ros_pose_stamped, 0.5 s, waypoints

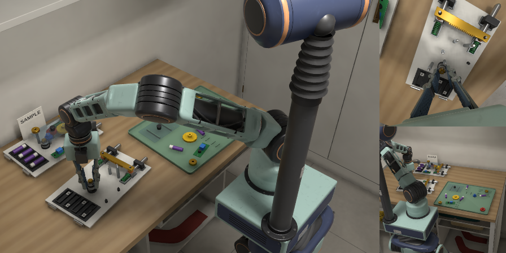R 494 286 55, 0 0 -100, -68 -73 0, 22. Base. Camera -357 794 1068, 50 -58 -64, -75 -66 0
pose: {position: {x: 0.4941, y: 0.2862, z: 0.0548}, orientation: {x: 0.930, y: -0.367, z: 0.000, w: 0.001}}
gripper: {position: 0.0224}
base: {forward: 0.0000, left: 0.0000, turn_left: 0.000}

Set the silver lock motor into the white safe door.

pose: {position: {x: 0.4947, y: 0.2860, z: 0.0434}, orientation: {x: 0.930, y: -0.367, z: 0.001, w: 0.001}}
gripper: {position: 0.0135}
base: {forward: 0.0001, left: 0.0000, turn_left: 0.000}
